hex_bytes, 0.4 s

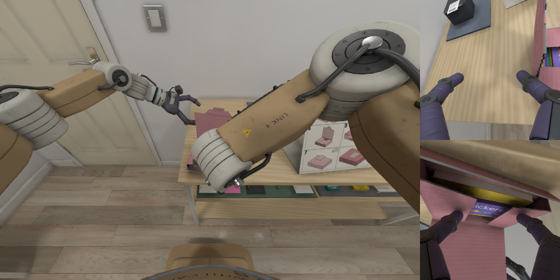R 6 420 308, -10 74 66, -99 0 -15, 79, tips 0 -48 146, 0 48 146. L -52 343 483, 78 58 23, 4 33 -94, 79, tips 0 48 146, 0 -48 147. Base. Head 0 46. Camera 469, 0 72 69, 100 0 0

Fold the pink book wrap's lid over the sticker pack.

8007FC8008008008005E080080080080080280D8B3A0B74D70C8297A45DC80080D7F3800800800800800800800800
